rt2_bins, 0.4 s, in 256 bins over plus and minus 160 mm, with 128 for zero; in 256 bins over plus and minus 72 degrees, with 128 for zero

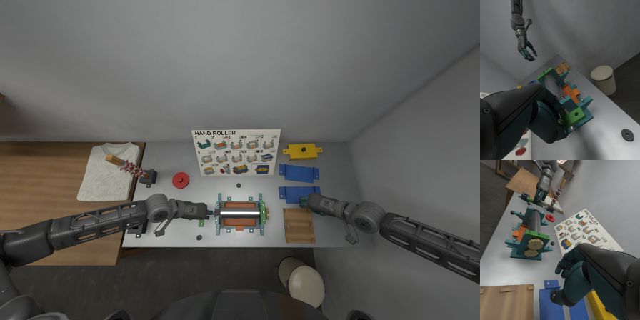R 276 -293 1005, 0 1 -100, 54 84 1, 33, tips 15 23 124, 24 70 125, 6 71 125, -10 41 66. L 247 169 963, 0 -1 -100, 0 100 -1, 17, tips 14 -30 124, 24 -61 126, 6 -62 125, -10 -43 56. Base. Head 0 69. Camera 216 0 1722, 36 0 -93, 0 -100 0

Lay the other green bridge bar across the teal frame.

0 128 128 128 128 128 128 168 128 128 128 128 128 128 128 128 128 128 128 128 135 85 143 128 128 128 248 128 128 128 128 128 128 128 128 128 128 128 128 128 128 128 128 128
